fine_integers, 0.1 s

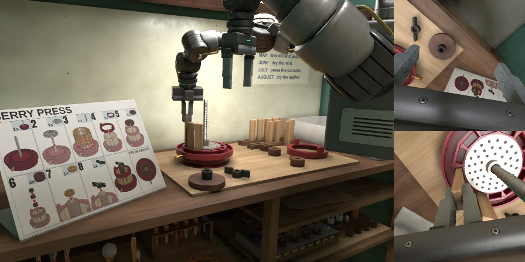R 665 -73 980, 6 -7 -100, -73 -68 0, 11. L 363 135 1132, 0 0 -100, 0 100 0, 110. Base. Camera 14 876 1169, 53 -83 -20, -84 -54 2
66536,-7309,98031,28382,-12401,1378,1111,36272,13451,113189,-21,31415,-17,11000,0,0,0

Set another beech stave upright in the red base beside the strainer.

66461,-7361,97221,28385,-12423,1371,0,36270,13416,113202,-21,31413,-11,11000,-3,0,-3
